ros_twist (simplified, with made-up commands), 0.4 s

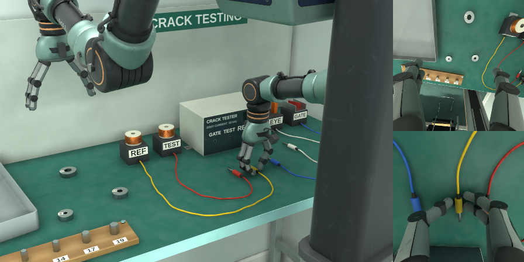R 380 -253 15, 1 0 -100, 4 100 0, 19, tips 0 -19 144, 12 17 145, -12 17 145. L 565 216 279, 0 0 -100, 0 -100 0, 126, tips 0 75 145, 12 -74 147, -12 -74 147. Base. Camera -446 597 616, 73 -56 -38, -61 -79 0

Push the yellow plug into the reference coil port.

right_twist: {linear: {x: 0.002, y: 0.000, z: -0.003}, angular: {x: 0.00, y: 0.00, z: 0.00}}
right_gripper: {position: 0.000}
right_thumb: {thumb_x: 0.000, thumb_y: 0.030, thumb_z: -0.014}
right_index: {index_x: 0.000, index_y: -0.020, index_z: -0.009}
right_middle: {middle_x: 0.000, middle_y: -0.024, middle_z: -0.009}
left_twist: {linear: {x: 0.002, y: 0.000, z: -0.001}, angular: {x: 0.00, y: 0.00, z: 0.00}}
left_gripper: {position: 0.126}
left_thumb: {thumb_x: 0.000, thumb_y: 0.000, thumb_z: 0.000}
left_index: {index_x: 0.000, index_y: 0.000, index_z: 0.000}
left_middle: {middle_x: 0.000, middle_y: 0.000, middle_z: 0.000}
cmd_vel: {linear: {x: 0.001, y: 0.000}, angular: {z: 0.001}}
